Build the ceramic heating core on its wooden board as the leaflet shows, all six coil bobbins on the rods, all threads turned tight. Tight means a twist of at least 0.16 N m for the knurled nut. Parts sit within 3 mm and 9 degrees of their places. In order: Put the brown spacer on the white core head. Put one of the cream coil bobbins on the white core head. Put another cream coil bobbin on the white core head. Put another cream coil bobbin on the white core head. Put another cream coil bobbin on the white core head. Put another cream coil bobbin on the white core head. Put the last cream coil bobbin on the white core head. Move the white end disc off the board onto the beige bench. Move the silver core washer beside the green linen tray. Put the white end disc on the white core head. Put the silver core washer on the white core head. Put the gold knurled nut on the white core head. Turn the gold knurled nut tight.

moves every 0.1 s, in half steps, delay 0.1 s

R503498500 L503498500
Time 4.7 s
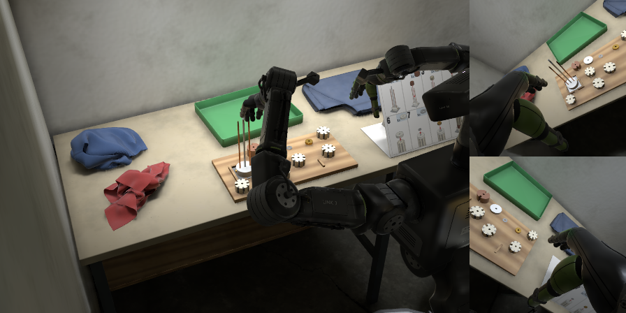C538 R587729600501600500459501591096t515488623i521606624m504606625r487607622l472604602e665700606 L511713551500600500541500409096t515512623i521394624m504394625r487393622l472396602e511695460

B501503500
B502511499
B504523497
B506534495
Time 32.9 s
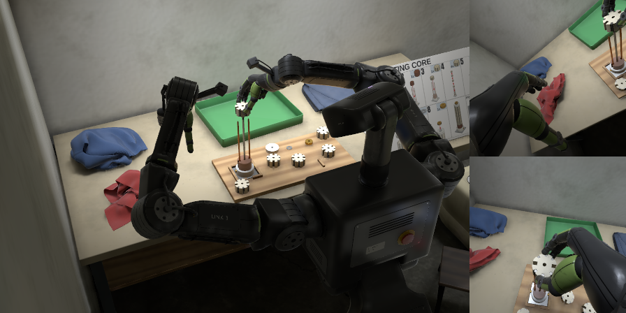C538 R496725599451586491480499598038t515520624i524573625m505573625r490543556l478541551e598707590 L456713544500600500537500407096t515512623i521394624m504394625r487393622l472396602e451695452

hold
hold
R504512498
R503528500
R503532500
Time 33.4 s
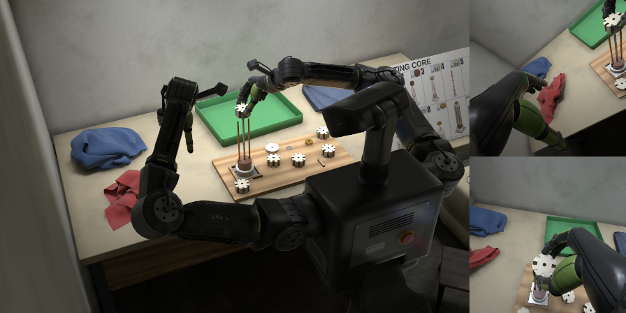C538 R496729599451586491480499598038t515520624i524573625m505573625r490543556l478541551e598709591 L456713543500600500537500407096t515512623i521394624m504394625r487393622l472396602e451695452

R503530500
R503542500
R503554500
R503570500e506536509
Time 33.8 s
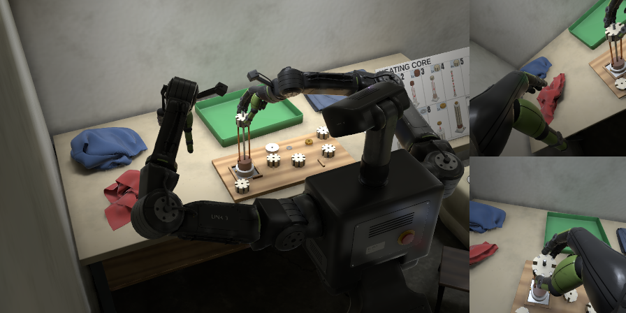C538 R496738599451586491480499598038t515520624i524573625m505573625r490543556l478541551e599714592 L456713543500600500537500407096t515512623i521394624m504394625r487393622l472396602e451695452

R503582500e504538508
R503588500499500502500e504546508
R503586500e502552507
R503580500e498544503
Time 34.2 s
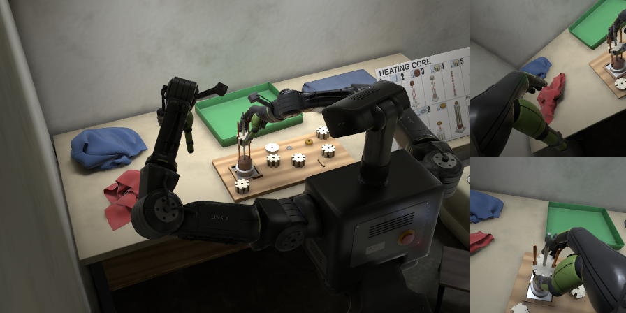C538 R496757599450586491480499598038t515520624i524573625m505573625r490543556l478541551e600724594 L456713543500600500537500407096t515512623i521394624m504394625r487393622l472396602e451695452

R503568500
R503548500
R503528500
R503512500
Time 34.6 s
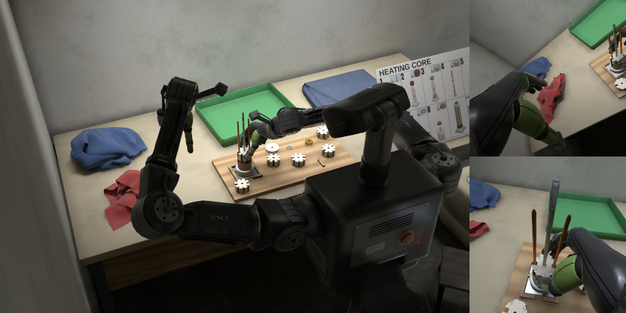C538 R496768599450586491480499598038t515520624i524573625m505573625r490543556l478541551e600730595 L456713544500600500537500407096t515512623i521394624m504394625r487393622l472396602e451696452

hold
Rt502534488m501483494r500501499
hold
Rt501526493i498486497m501487496
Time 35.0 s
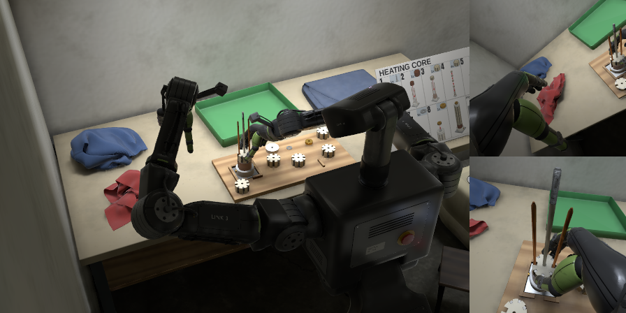C538 R496770599450586491480499598038t515520624i524573625m506573625r490543556l478541551e600731595 L456713543500600500537500407096t515512623i521394624m504394625r487393622l472396602e451696452

Rt501509499i499495499m499495499r500499500
Rt501499500i500501500m499501500
Rt501497500i500504500m499503500
Rt500496500i500506500m499505500
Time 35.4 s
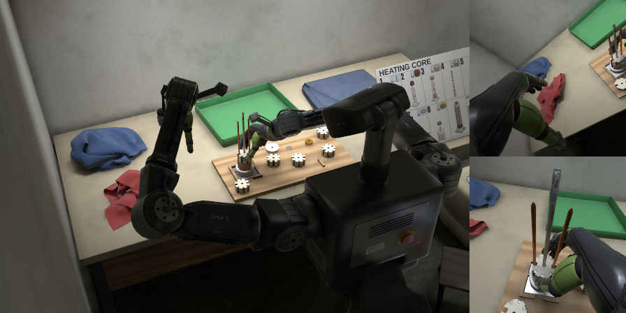C538 R496770599450586491480499598042t515517624i524574626m506574626r490542556l478541551e600731595 L456713544500600500537500407096t515512623i521394624m504394625r487393622l472396602e451696452

Rt500490500i500512500m500512500r500498503l501498502
Rt500492500i500508500m500508500r500498506l500498505
Rt500496500i500504500m501505500r500499505l500499504
Rr500500503l500499506
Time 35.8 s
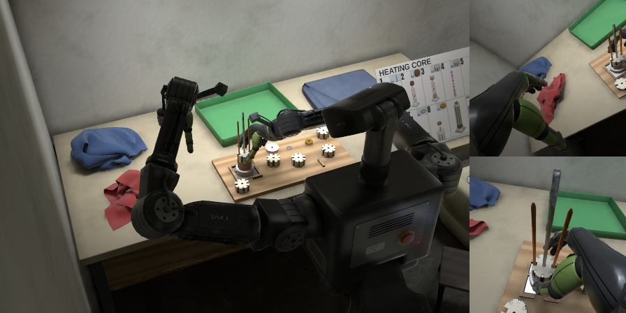C538 R496770599450586491480499598060t515509624i524584626m506584626r490540560l478539554e600731595 L456713543500600500537500407096t515512623i521394624m504394625r487393622l472396602e451696452

Rr500500502
R506498499t500501500r500500502l501500504
R519496501r500500502l501500502
R535494506r500500502
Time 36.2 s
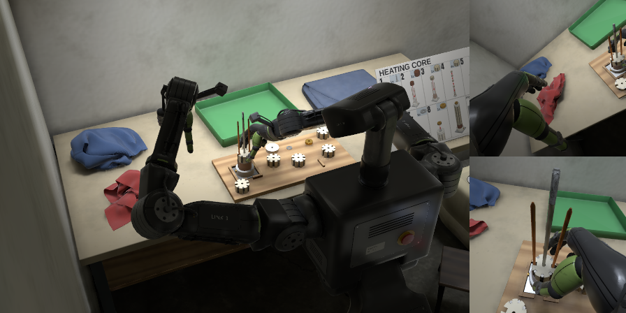C538 R497770599450586491480499598059t515510624i524584626m506584626r490540563l478539559e601731595 L456713543500600500537500407096t515512623i521394624m504394625r487393622l472396602e451696452

R553492509r500500502
R568492512r500500502e563494509
R584492517e578492508
R596492518e592490503
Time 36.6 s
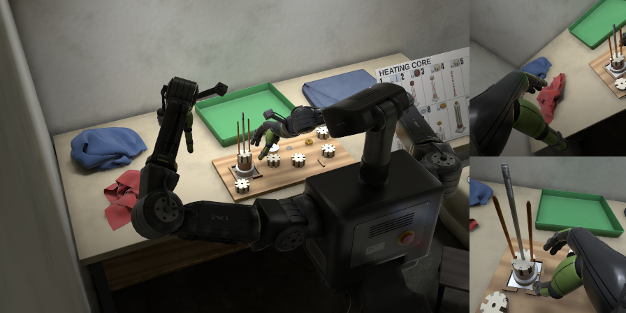C538 R511768602450586491480499598059t515510624i524584626m506584626r490540566l479539560e616730597 L456713544500600500537500407096t515512623i521394624m504394625r487393622l472396602e451695452

R600494519498500499500
R601498517
R594506517
R584518517498500499500
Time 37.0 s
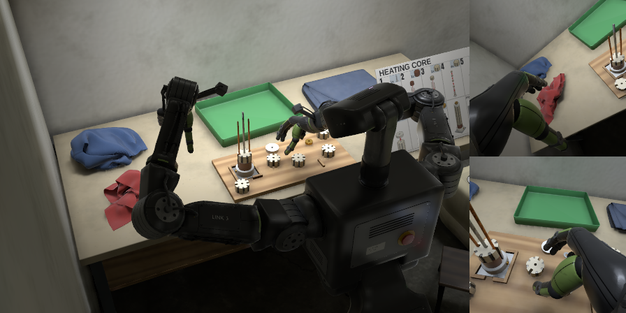C538 R533768606450586491480499598059t515510624i524584626m506584626r490540566l479539560e638731595 L456713543500600500537500407096t515512623i521394624m504394625r487393622l472396602e451696452

R555526510
R528528503
R510520500
Re503494500
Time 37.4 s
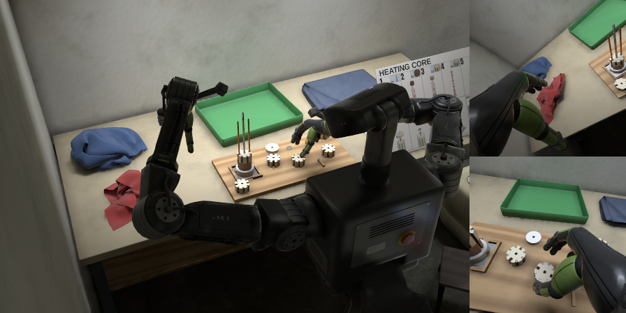C538 R540774607451587490480500598059t515510624i524584626m506584626r490540566l479539560e645734593 L456713543500600500537500407096t515512623i521394624m504394625r487393622l472396602e451696452

hold
hold
R503512502
R503526502
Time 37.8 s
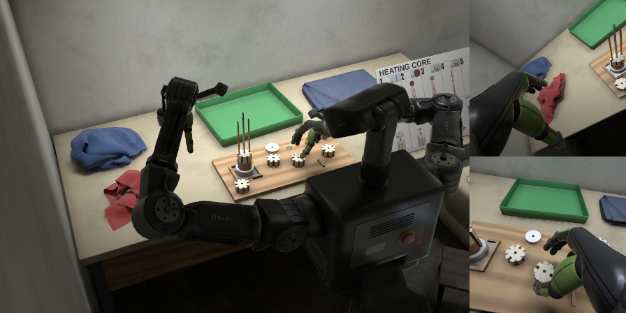C538 R540775607451587490480500598059t515510624i524584626m506584626r490540566l479539560e646734593 L456713543500600500537500407096t515512623i521394624m504394625r487393622l472396602e451696452

R503532502
R503530500
R503528500
R503522500
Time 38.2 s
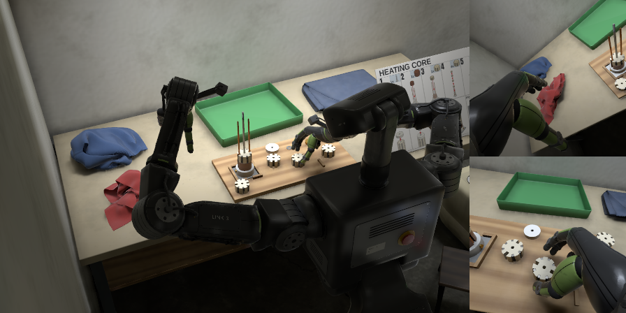C538 R541782608451587490480500598059t515510624i524584626m506584626r490540566l479539560e646738592 L456713543500600500537500407096t515512623i521394624m504394625r487393622l472396602e451696452

R503512500
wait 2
R501498498
Rt500505500i500495500m500495500
hold
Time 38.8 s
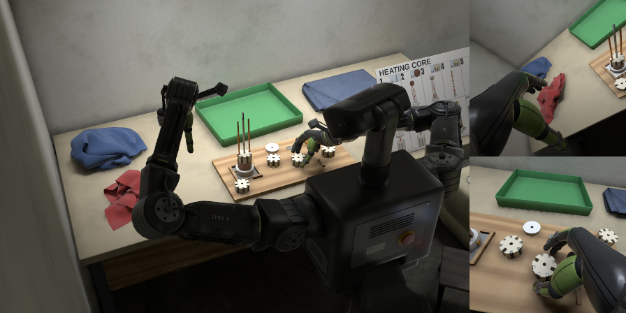C538 R541784608451587490480500598059t515510624i524583626m506584626r490540566l479539560e646739592 L456713543500600500537500407096t515512623i521394624m504394625r487393622l472396602e451696452

Ri500495500m500495500
Rt500504500i500495500m500494500
Rt500504500i500495500m500495500
Rt500504500i500494500m500494500
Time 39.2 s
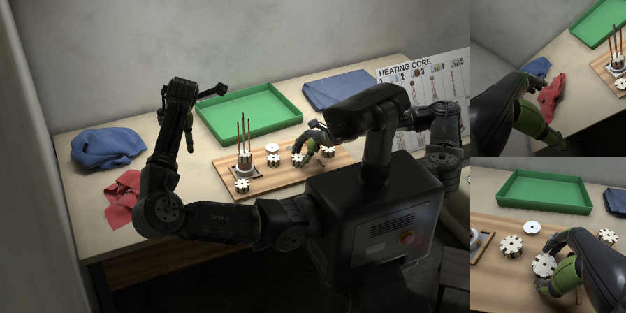C538 R541784608451587490480500598046t515516624i524577626m506577626r490540566l479539560e646739592 L456713543500600500537500407096t515512623i521394624m504394625r487393622l472396602e451696452

Rt500504500i500494500m500500499
Rt500500499i500499500m500499500
Rt501513498i499494499m500494498r500500499l500500499
Rt502526494i498488497m500487496r500500497l500500497
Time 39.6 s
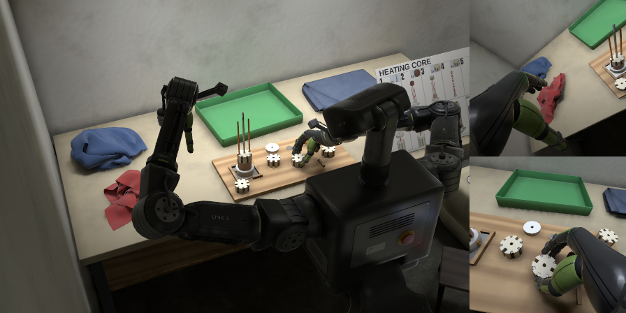C538 R541784608451587490480500598043t515517624i524574626m506575625r490540566l479539560e646739592 L456713543500600500537500407096t515512623i521394624m504394625r487393622l472396602e451696452

R503496500t503535490i498483495m500483494l501500497
R503484500t503533490i498483495r500500497
R500466500500498500500t503534489i498482495m499482494r500500497l501501497
R496446499500496500500
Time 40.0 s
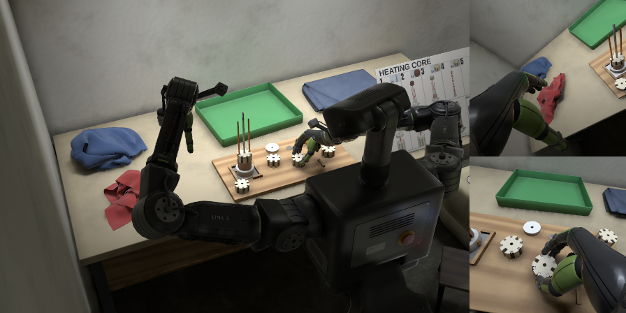C538 R541782608451587490480500598038t515520624i524572625m507573625r490540562l479539557e646737592 L456713544500600500537500407096t515512623i521394624m504394625r487393622l472396602e451696452

R488428499500492500500r500500497e494454505
R477412498500488500500r500501497l500500498
R465406497500486500500i498488497m500480493l500500498
R458404496500484500500
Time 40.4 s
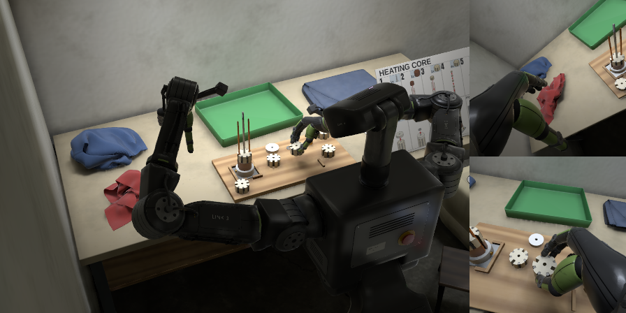C538 R538768608452587487475500597035t515521624i524568625m505574626r490540560l479540554e644730593 L456713543500600500537500407096t515512623i521394624m504394625r487393622l472396602e451696452

R455406497500484500500r500501498l500501498
R454406496500482500500
R452406495500482500500e453454503
R451408496502482501500t502531490m501479492r499501499l500501499e448450499
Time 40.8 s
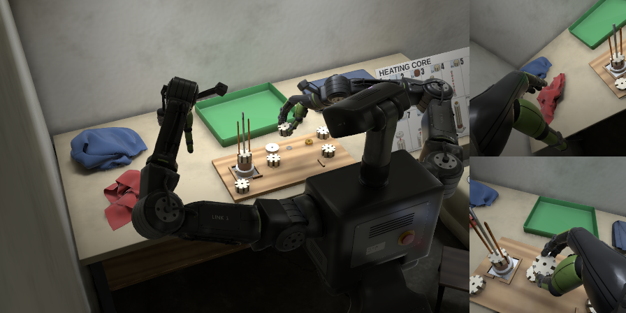C538 R527748607454587481463500593035t515522624i524569625m505574626r490542557l478541552e635720595 L456713544500600500537500407096t515512623i521394624m504394625r487393622l472396602e451696452

R449410495502482501500
R449416492500482500500
R453424490500484500500
R461444489502488501500
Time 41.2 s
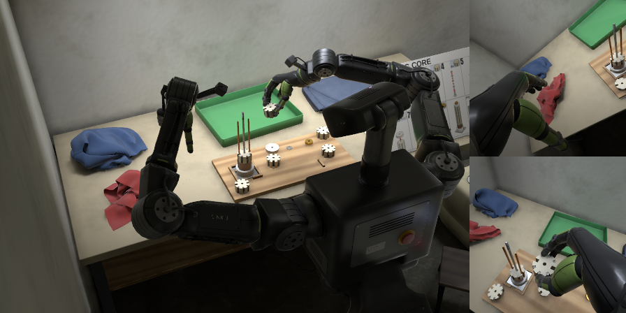C538 R516729606457587475451500587035t515522624i524569625m505574626r490542556l478542551e622711594 L456713544500600500537500407096t515512623i521394624m504394625r487393622l472396602e451696452

R473464490500492503500
R488484493
R497494498
R503496500500500500500
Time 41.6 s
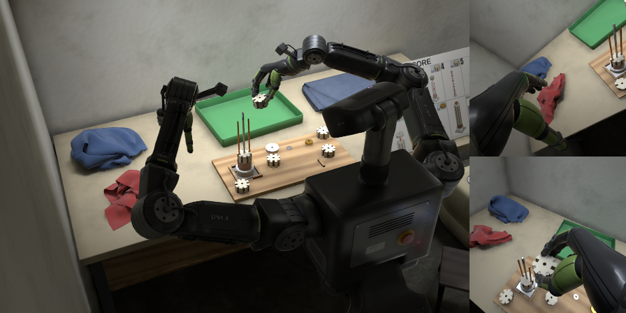C538 R509721604458587472445500583035t515522624i524569625m505574626r490542556l478542551e615707593 L456713543500600500537500407096t515512623i521394624m504394625r487393622l472396602e451696452

hold
hold
R489498495501500506500
R474498488501502513500
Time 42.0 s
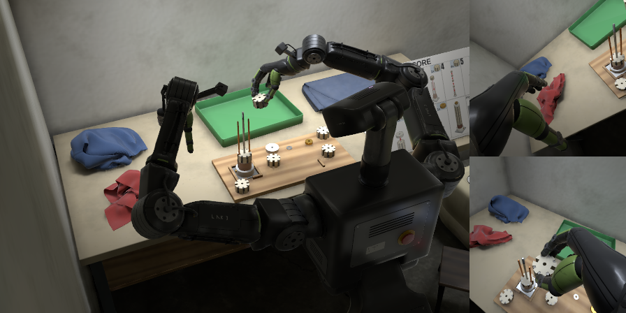C538 R509721604458587472445500583035t515522624i524569625m505574626r490542556l478542551e615707593 L456713544500600500537500407096t515512623i521394624m504394625r487393622l472396602e451696452

R459500482501504518500
R452500477500504520500e478506499
R458502479501504516500
R475504484501502508500
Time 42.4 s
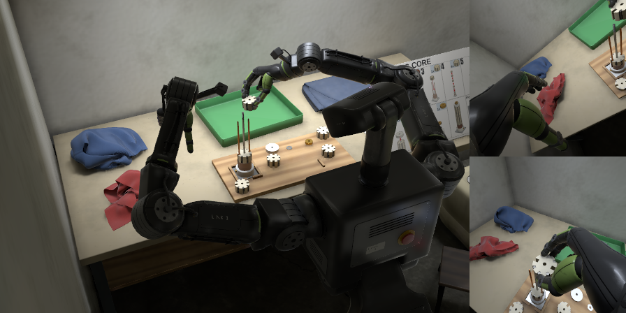C538 R500721601448581473447494584035t515522624i524569625m505574626r490542556l478542551e611709594 L456713544500600500537500407096t515512623i521394624m504394625r487393622l472396602e451696452

R489508492
R500512497499500502500
R503514500
R503512500
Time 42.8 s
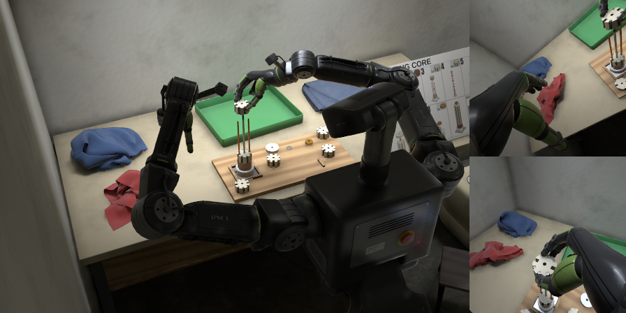C538 R496723599445579474448492585035t515522624i524569625m505574626r490542556l478542551e609710594 L456713543500600500537500407096t515512623i521394624m504394625r487393622l472396602e451696452

hold
hold
R504498498
hold
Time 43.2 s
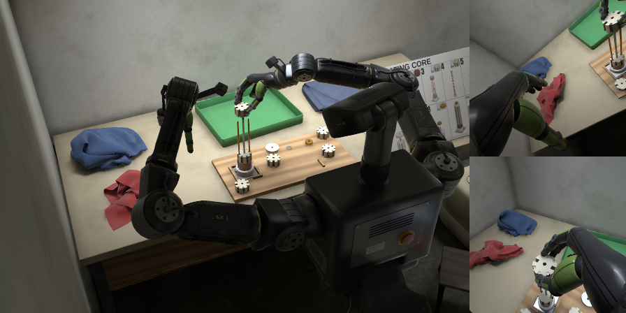C538 R496725599445579474448492585035t515522624i524569625m505574626r490542556l478542551e609711594 L456713544500600500537500407096t515512623i521394624m504394625r487393622l472396602e451696452

R503500500
R503514500
R503528500t501531490m500478491
R503534500
R503534500
